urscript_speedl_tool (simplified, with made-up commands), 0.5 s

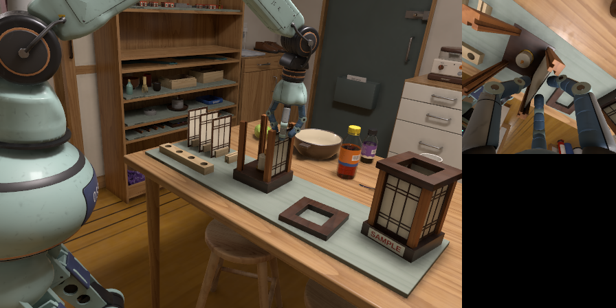R 165 332 976, -5 100 4, 74 6 -67, 32, tips 0 -24 147, 21 12 147, -20 12 146. Base. Camera 510, 2 38 92, 100 -6 0

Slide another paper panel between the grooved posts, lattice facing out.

speedl(in_tool([0.002, -0.020, -0.076, 0.00, 0.00, 0.00]), a=5)
rq_move(198)
set_thumb([0.000, 0.000, 0.000])
set_index([0.000, 0.000, 0.000])
set_middle([0.000, 0.000, 0.000])
set_base([0.000, 0.000, 0.000])
